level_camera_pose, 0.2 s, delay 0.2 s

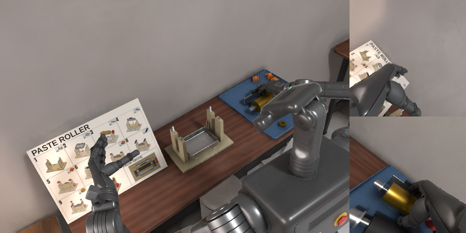R 308 969 1067, -17 95 26, -53 -31 79, 65, tips 15 5 125, 21 87 126, 4 83 125, -12 85 122, -27 86 109. L -232 641 567, 52 -7 85, 86 3 -52, 96, tips 15 12 123, 21 -106 124, 4 -106 125, -13 -107 122, -28 -104 102. Base. Camera 1002, -8 69 72, 99 11 0
R577742517483595526447469579065t500500500i500500500m500500500r500500500l500500500 L442660392552493585586503448096t500500500i500500500m500500500r500500500l500500500 B500500500

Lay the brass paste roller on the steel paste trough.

R577743517483595526448469579057t500504500i500495500m500498500r500492500l500493500
